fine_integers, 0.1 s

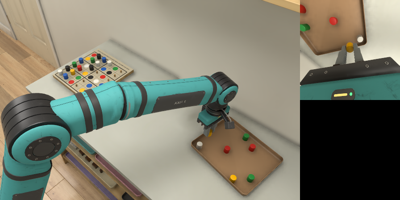R 832 39 80, 0 0 -100, -99 -16 0, 21. Camera 364 -394 886, 31 61 -73, 89 -45 0
83220,3879,8010,23928,-20321,12,2085

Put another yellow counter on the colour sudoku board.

80197,10405,7976,23743,-20523,4,1227
